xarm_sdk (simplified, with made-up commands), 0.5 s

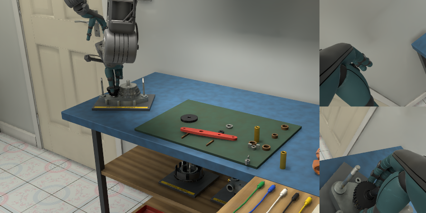R 166 133 877, 3 1 -100, 66 75 3, 48, tips 15 11 124, 24 75 125, 7 74 126, -10 42 56. L 299 491 1012, 1 0 -100, -99 -17 -1, 96, tips 15 12 123, 21 -106 124, 4 -106 125, -13 -107 122. Base. Camera -648 -1366 1473, 53 76 -38, 81 -59 -5
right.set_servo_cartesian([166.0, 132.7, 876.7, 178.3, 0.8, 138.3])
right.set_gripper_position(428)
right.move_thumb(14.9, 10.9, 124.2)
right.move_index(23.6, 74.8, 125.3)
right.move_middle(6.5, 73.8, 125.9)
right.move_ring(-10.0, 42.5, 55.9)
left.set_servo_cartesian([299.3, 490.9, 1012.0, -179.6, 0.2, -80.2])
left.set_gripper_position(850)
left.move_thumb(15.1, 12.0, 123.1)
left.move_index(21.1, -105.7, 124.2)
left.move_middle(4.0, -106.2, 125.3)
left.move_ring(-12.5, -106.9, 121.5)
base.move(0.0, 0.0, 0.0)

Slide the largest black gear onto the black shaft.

right.set_servo_cartesian([165.8, 132.3, 876.6, 178.3, 0.8, 138.3])
right.set_gripper_position(669)
right.move_thumb(14.8, 1.9, 124.3)
right.move_index(23.7, 91.4, 125.3)
right.move_middle(6.6, 91.4, 125.0)
right.move_ring(-9.9, 39.9, 63.1)
left.set_servo_cartesian([299.2, 490.8, 1012.0, -179.6, 0.2, -80.2])
base.move(-0.1, 0.1, 0.0)
